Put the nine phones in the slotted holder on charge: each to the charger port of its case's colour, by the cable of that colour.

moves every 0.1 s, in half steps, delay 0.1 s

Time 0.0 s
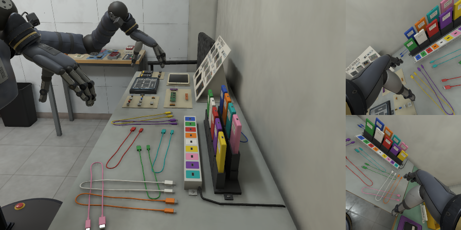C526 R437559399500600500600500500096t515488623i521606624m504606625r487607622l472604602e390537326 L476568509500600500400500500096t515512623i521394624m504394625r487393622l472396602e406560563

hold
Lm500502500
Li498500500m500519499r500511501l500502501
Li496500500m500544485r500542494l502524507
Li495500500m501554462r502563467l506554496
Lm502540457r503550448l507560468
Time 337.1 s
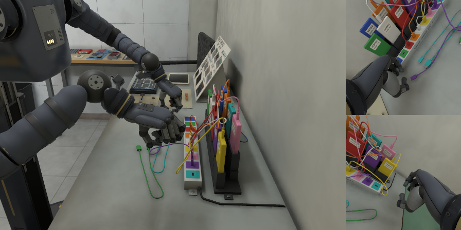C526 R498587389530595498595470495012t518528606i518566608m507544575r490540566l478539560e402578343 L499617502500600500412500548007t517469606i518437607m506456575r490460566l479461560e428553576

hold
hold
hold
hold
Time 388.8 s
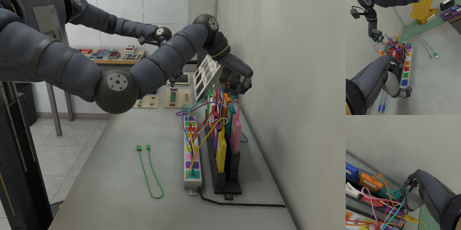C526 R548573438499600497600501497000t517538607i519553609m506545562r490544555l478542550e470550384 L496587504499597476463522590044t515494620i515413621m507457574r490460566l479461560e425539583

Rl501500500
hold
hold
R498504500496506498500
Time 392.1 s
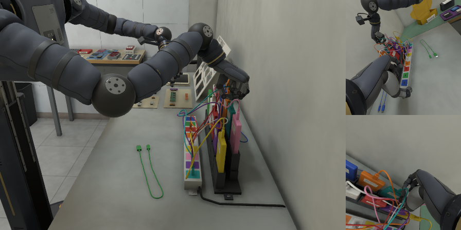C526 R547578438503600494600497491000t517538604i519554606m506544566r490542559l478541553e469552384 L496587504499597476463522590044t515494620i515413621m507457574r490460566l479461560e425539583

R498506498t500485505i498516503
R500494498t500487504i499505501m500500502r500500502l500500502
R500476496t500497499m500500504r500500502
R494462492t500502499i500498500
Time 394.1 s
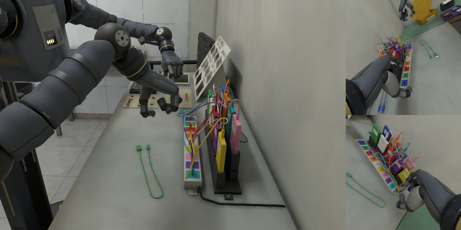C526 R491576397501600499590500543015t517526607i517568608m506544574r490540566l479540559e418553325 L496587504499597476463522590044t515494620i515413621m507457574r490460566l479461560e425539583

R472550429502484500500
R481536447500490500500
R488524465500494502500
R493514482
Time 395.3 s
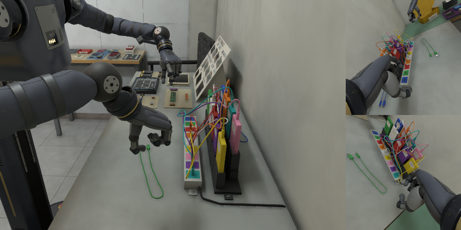C526 R491587389500600500581500559015t517526607i517568608m506544574r490540566l479540559e414541319 L494586512501597476456522587044t515494620i515413621m507457574r490460566l479461560e418539585

B507500542
B504500524
hold
R496500496 L501498494
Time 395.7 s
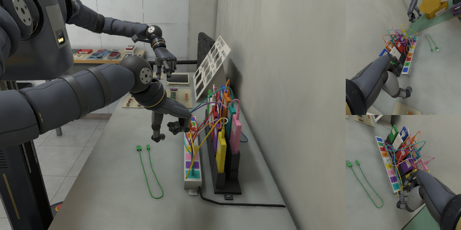C526 R499587398500600500576500565015t517526607i517568608m506544574r490540566l479540559e427541322 L490587522503597476449522583044t515494620i515413621m507457574r490460566l479461560e408539588

hold
hold
hold
hold
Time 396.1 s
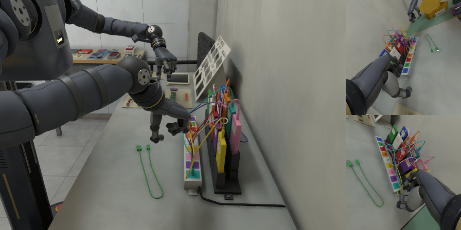C526 R498587398500600500576500565015t517526607i517568608m506544574r490540566l479540559e427541322 L491587521502597476450522584044t515494620i515413621m507457574r490460566l479461560e409540588

hold
L513500513500492502500t500498497i500505493
L531500531502482504500t501489488i502512487
L550504539501468506500t501488487i502511489
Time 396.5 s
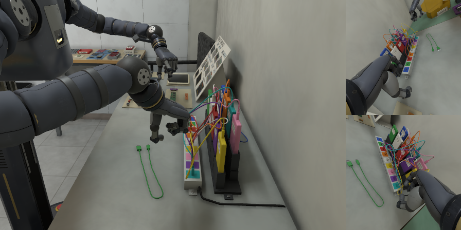C526 R498587398500600500576500565015t517526607i517568608m506544574r490540566l479540559e427541322 L494587524503597476444521580036t516489616i515420614m507457574r490460566l479461560e410540588

L565508538503458508500t501490490i502509494
L574512527503450508500t501492496i501508498
L577514516503444510500t501489499
L578516506505440511500i500505500
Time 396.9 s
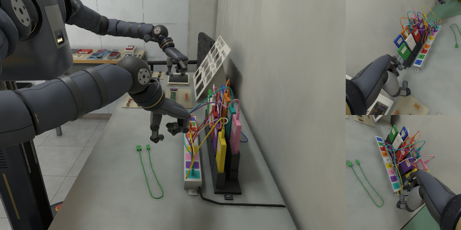C526 R498587398500600500576500565015t517526607i517568608m506544574r490540566l479540559e427541322 L509589530503598479419515556017t517476607i517431607m507457574r490460566l479461560e416542585

L578518500505440511500t500498500i499500500
L579520498505440511500t500502499i501506499m500499499r500500499l500500499
L579520496505440511500t500503500i500503500m500499500r500501500l500501500
L585522494505440511500t500498500l500500501
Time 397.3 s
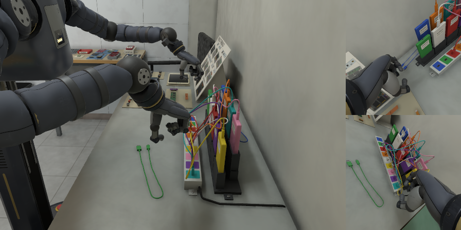C526 R498587398500600500576500565015t517526607i517568608m506544574r490540566l479540559e427541322 L525593530503599483402506517013t517474606i518436607m507456573r490460566l479461559e428549578

L593528495503444508500t501493498i501505498m500500499r500500499l500500499
L599540494503460506500t500498500i500499500m500500501r500499500l500499500
L599552494504476504500t500497499i500503499m499500500r500499499l501500499
L579564496t500502501i499497501m500500501r500500501l501500501
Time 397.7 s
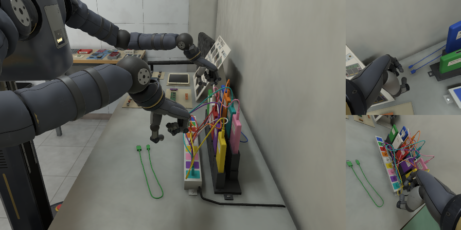C526 R498587398500600500576500565015t517526607i517568608m506544574r490540566l479540559e427541322 L546601529502599486401500487008t517470606i518437607m506456574r490460566l478461559e445556563

L553570497
L528564501
L514548501
L506532501
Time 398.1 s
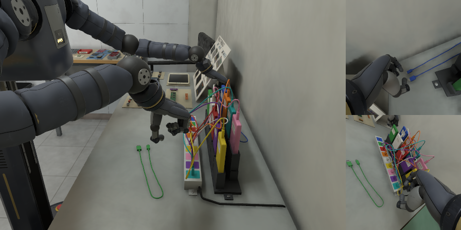C526 R498587398500600500576500565015t517526607i517568608m506544574r490540566l479540559e427541322 L553614529502599486401500486010t518471606i518435607m507456574r490460567l479461560e451559554

L504518500
L502508500
hold
hold
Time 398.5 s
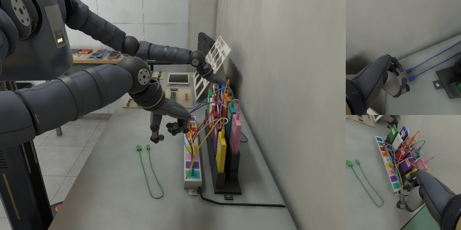C526 R498587398500600500576500565015t517526607i517568608m506544574r490540566l479540559e427541322 L554617529502599486401500486010t518471606i518435607m507456574r490460567l479461560e451560553

hold
Re502488496
Re509470493
Re513458491
Re511458491
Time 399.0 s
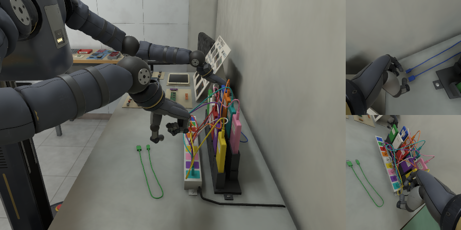C526 R498587398500600500576500565015t517526607i517568608m506544574r490540566l479540559e428536321 L554617529502599486401500486010t518471606i518435607m507456574r490460567l479461560e451560553

Re509464493
Re509468495
Re508472497
Re506476497
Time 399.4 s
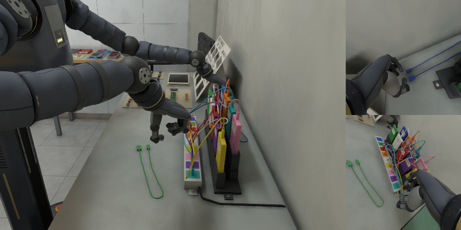C526 R498587398500600500576500565015t517526607i517568608m506544574r490540566l479540559e430529320 L554617529502599486401500486010t518471606i518435607m507456574r490460567l479461560e451560553

Re508476499
hold
Re506480499
hold
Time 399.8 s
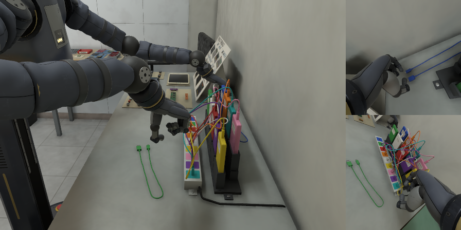C526 R498587398500600500576500565015t517526607i517568608m506544574r490540566l479540559e432525319 L554617529502599486401500486010t518471606i518435607m507456574r490460567l479461560e451560553

Re508480501
hold
Re508480501
hold
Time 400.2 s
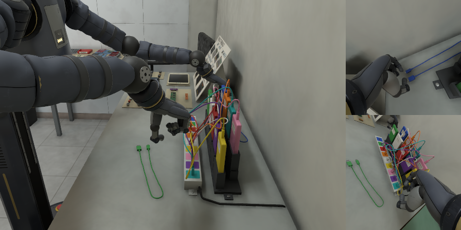C526 R498587398500600500576500565015t517526607i517568608m506544574r490540566l479540559e433521319 L554617529502599486401500486010t518471606i518435607m507456574r490460567l479461560e451560553

Re508482501
hold
Re506482501 Le502500500
hold
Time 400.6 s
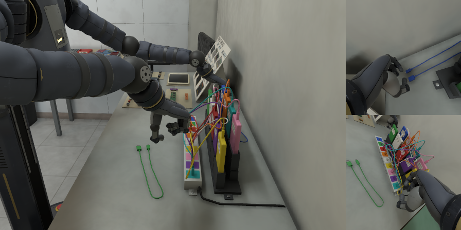C526 R498587398500600500576500565015t517526607i517568608m506544574r490540566l479540559e434518319 L554617529502599486401500486010t518471606i518435607m507456574r490460567l479461560e451560553

Re508480501 Le500500500
hold
Re506486501
hold
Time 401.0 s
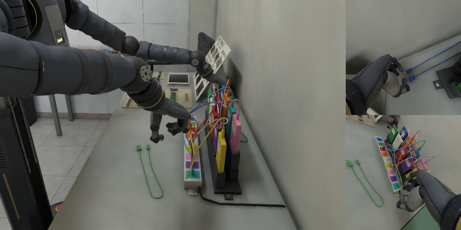C526 R498587398500600500576500565015t517526607i517568608m506544574r490540566l479540559e435515320 L554617529502599486401500486010t518471606i518435607m507456574r490460567l479461560e451559553

hold
hold
hold
L500514500500498500500
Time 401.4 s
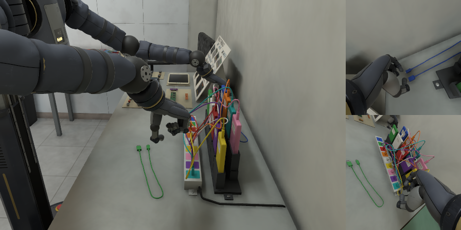C526 R498587398500600500576500565015t517526607i517568608m506544574r490540566l479540559e435514320 L554617529502599486401500486010t518471606i518435607m507456574r490460567l479461560e451559553

L500530500500496500500
L498548500500496500500
L500554498500496500500
L498548500
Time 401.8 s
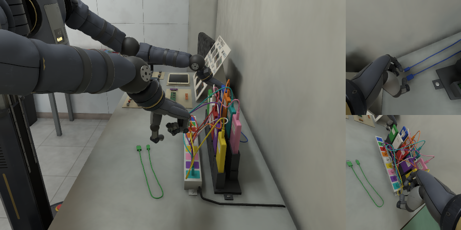C526 R498587398500600500576500565015t517526607i517568608m506544574r490540566l479540559e435514320 L554624529502599486401500484011t518471606i518435607m507456574r490460567l479461560e452562549

L498534498
L494518499e498504504
L490506499
L486500499
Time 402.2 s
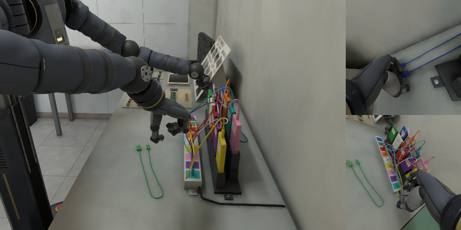C526 R498587398500600500576500565015t517526607i517568608m506544574r490540566l479540559e435515320 L553630528502599486401500483011t518471606i518435607m507456574r490460567l479461560e451563549

L486502499
L490506499
L496508500
L498508500
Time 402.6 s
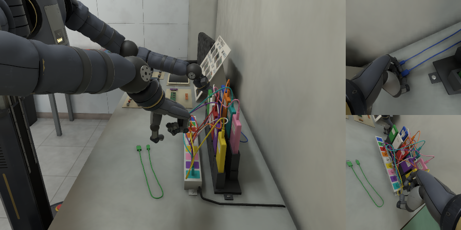C526 R498587398500600500576500565015t517526607i517568608m506544574r490540566l479540559e435515320 L551631528502599486401500483011t518471606i518435607m507456574r490460567l479461560e450564550

hold
hold
Lt500495500i501504500
hold
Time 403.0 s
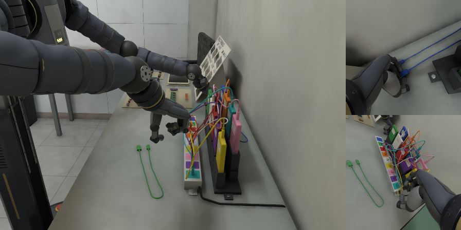C526 R498587398500600500576500565015t517526607i517568608m506544574r490540566l479540559e435515320 L551631528502599486401500483009t518470606i518436607m507456574r490460567l479461560e450564550

Li500504500
Li500504501
Lt501497498i501505498m500500499r500500498l500500499
Lt501490495i502511494m500500497r500500497l500500497
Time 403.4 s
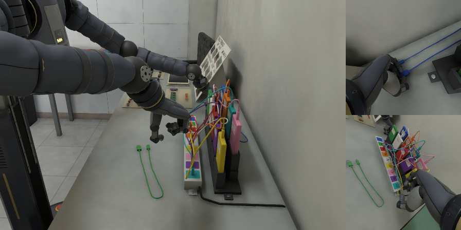C526 R498587398500600500576500565015t517526607i517568608m506544574r490540566l479540559e435515320 L551631528503599486401500483005t518467606i518439608m507456574r490460566l479461560e450564550

Lt502484491i503515490r500500497
Lm500500497r500500497l501500497
L500498500t502482491i503517491m500500497r500500497
L500492502t502483491i502517490m500500497r500500497l501499498
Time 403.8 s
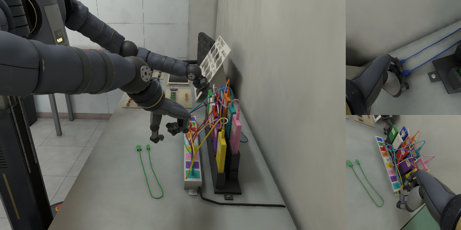C526 R498587398500600500576500565015t517526607i517568608m506544574r490540566l479540559e435515320 L551631528502599486401500483004t518466606i520440607m507456570r490460562l479461556e450564550

L502484504m500500497r500500497l500500498
L501476506t502484491i503516490m500500497l500500498
L497468508t501489494i502512494m500500497r500499497l500500498
L487460511t501492496i502508496m500500497l500499498
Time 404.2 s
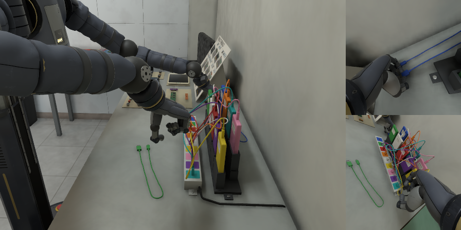C526 R498587398500600500576500565015t517526607i517568608m506544574r490540566l479540559e435515320 L551627529502599486401500483004t518467606i518440608m507456566r490460559l479460553e449563552

L466460517m500500497r500499498l500499498
L442466522m500499498r500499498
L418476520i501509495l500499499
L402484517t501490495i501511494m500499499r499499499
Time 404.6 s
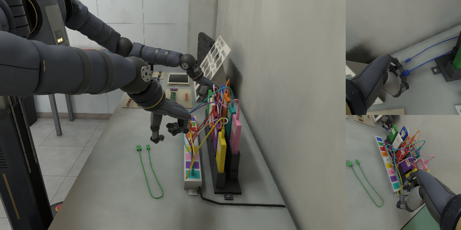C526 R498587398500600500576500565015t517526607i517568608m506544574r490540566l479540559e435515320 L539620533503599487402500483004t518467606i519440608m507455563r490459556l478459551e438562563

L394492512500510500500t501488494i502513493r499498499
L395496504500524500500t501486492i503514491e419468566
L400498496502540500500t501484491i503516490
L406498491504552498500t502482490i504517489
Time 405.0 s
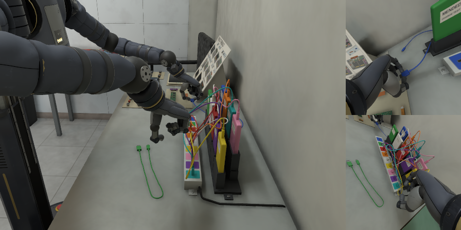C526 R498587398500600500576500565015t517526607i517568608m506544574r490540566l479540559e435515320 L517618534501599488400501498004t518466606i519440608m507455562r490457556l478459551e422557576

L413498488504560498500
L419500488504562498500
L425500491504564496500i504517489
L427500491504564496500
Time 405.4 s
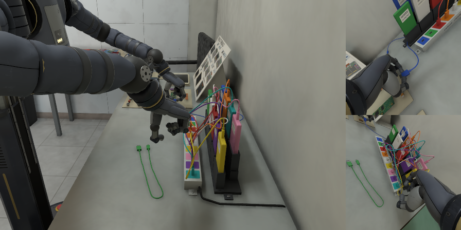C526 R498587398500600500576500565015t517526607i517568608m506544574r490540566l479540559e435515320 L500618532499600492409502541004t518467606i518440608m507455562r490457556l478459551e413546585

L426498493504564496500
L427500491504564496500
L425500491504562496500
L419500490504560498500
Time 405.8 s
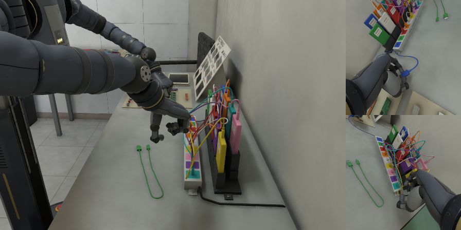C526 R498587398500600500576500565015t517526607i517568608m506544574r490540566l479540559e435515320 L483618530499600497437502578004t518467606i518440608m507455562r490457556l478459551e408539588

L420500492504556498500
L426500493502546498500
L438500494502534498500
L454500496502522500500t501486493i503514492l500499500
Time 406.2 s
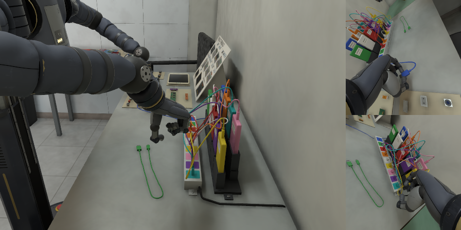C526 R498587398500600500576500565015t517526607i517568608m506544574r490540566l479540559e435515320 L468618529500600499466501594004t518467606i518440608m507455562r490457556l478459551e403534590

L472502497502512500500t500491495i502510494m500500499r500499499l500499499
L488500499500506500500t500493496i501508495
L498500500
Lm500500501l501500500
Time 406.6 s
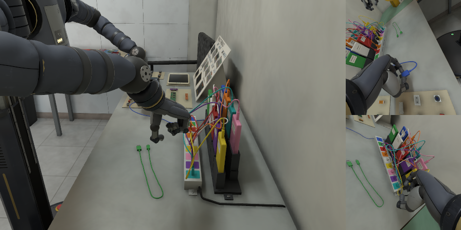C526 R498587398500600500576500565015t517526607i517568608m506544574r490540566l479540559e435515320 L464618529500600500472500596005t518467606i518440608m507455562r490456555l478458550e402532590

hold
hold
hold
R497498508500500498500 L500496500
R496496522500498496500 L500490500
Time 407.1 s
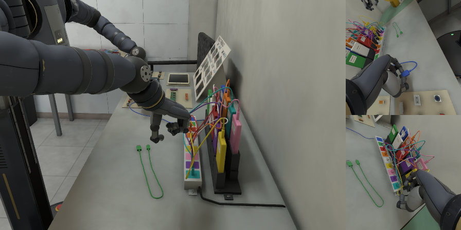C526 R498587398500600500576500565015t517526607i517568608m506544574r490540566l479540559e435515320 L464618529500600500472500596005t517467606i518440608m507455563r490456555l478457550e402532590

R492492539501496492500e523496506 L500482500
R493488554501492488500e533494513 L500474500
R498486564504490484500e542496518 L502462500
R509486569504488482500e554500523 L502450502498498502500
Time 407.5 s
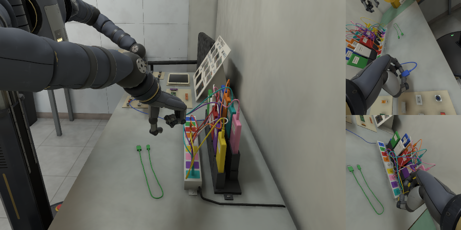C526 R497585409508600501572493569015t517526607i517568608m506544574r490540566l479540559e442514322 L464612529500600500472500596005t518467606i518440608m507455563r490456555l478457550e401529591

R517484572504486480500e556508528 L502438498489496507500e494484501
R519484572502486478500 L507424493481492512500e494474503
R515486572502486476500 L516424477472490517500t501491496i502509495r500501501l500501501e508486501
R513488574504486476500 L533434455464488523500i502510494
